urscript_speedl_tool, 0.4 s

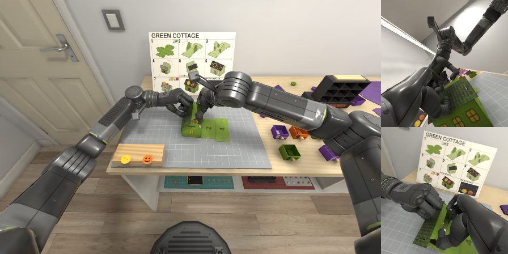R 22 382 417, -42 90 5, 10 0 99, 33, tips 14 13 109, 15 80 110, 6 43 74, -10 40 66, -21 39 59. L 3 392 419, 78 62 -7, -62 78 6, 0, tips 16 -25 106, 20 -35 72, 6 -43 75, -10 -40 66, -21 -39 60. Base. Head 0 45. Camera 493, 0 76 65, 100 0 0

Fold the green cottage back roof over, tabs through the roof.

speedl(in_tool([-0.002, 0.001, 0.039, 0.00, 0.35, 0.00]), a=5) # right
rq_move(165) # right
set_thumb([0.000, 0.000, 0.000]) # right
set_index([0.000, 0.000, 0.000]) # right
set_middle([0.000, 0.000, 0.000]) # right
set_ring([0.000, 0.000, 0.000]) # right
set_little([0.000, 0.000, 0.000]) # right
speedl(in_tool([-0.002, 0.006, 0.002, 0.00, 0.00, 0.00]), a=5) # left
rq_move(255) # left
set_thumb([0.000, 0.000, 0.000]) # left
set_index([0.000, 0.000, 0.000]) # left
set_middle([0.000, 0.000, 0.000]) # left
set_ring([0.000, 0.000, 0.000]) # left
set_little([0.000, 0.000, 0.000]) # left
set_base([0.000, 0.000, 0.000])
set_head([0.00, 0.00])
